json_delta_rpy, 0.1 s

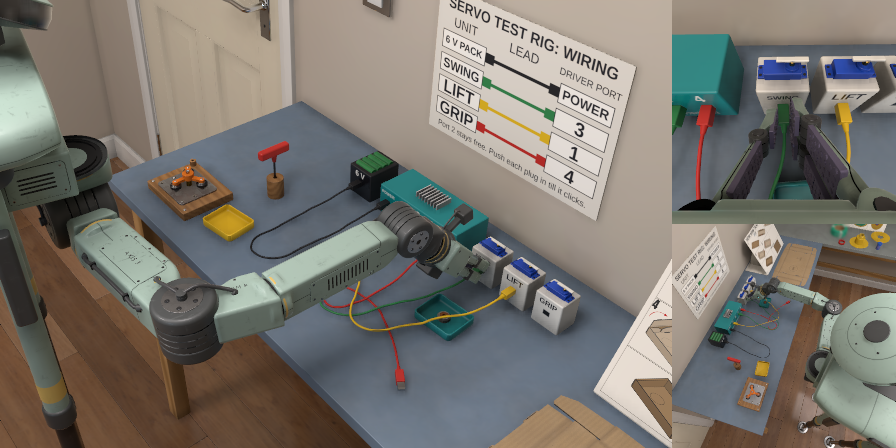R 840 -295 55, 70 15 -70, 21 -98 0, 13. Base. Camera 137 -1165 1013, 35 70 -62, 90 -44 0

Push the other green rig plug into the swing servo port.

{"arm": {"position": {"x": -1.9, "y": -0.6, "z": -0.4}, "grip": 0.00}}
